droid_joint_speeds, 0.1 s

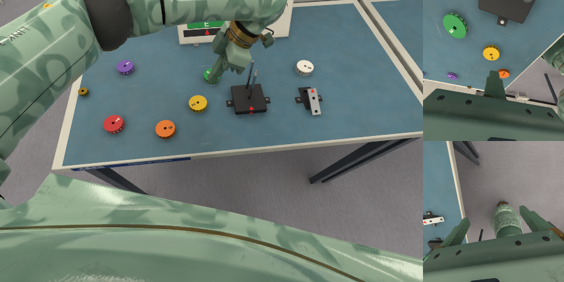R joints 130 92 -125 124 -127 108 -124, 340 -423 186, 0 0 -100, -84 -54 0, 110. L joints 88 4 -94 64 136 -143 47, 500 92 134, -17 44 -88, -93 -36 1, 0. Torso joints 348. Base. Head 12 64. Camera 123 13 543, 42 9 -90, 22 -98 0

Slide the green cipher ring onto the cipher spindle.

[0.00, -0.01, 0.00, 0.01, 0.00, 0.01, 0.01, 0.00, -0.13, 0.23, 0.33, 0.03, -0.32, 0.44, 0.09, 0.64, 0.000, 0.000, 0.000, 0.00, 0.00, 0.00]
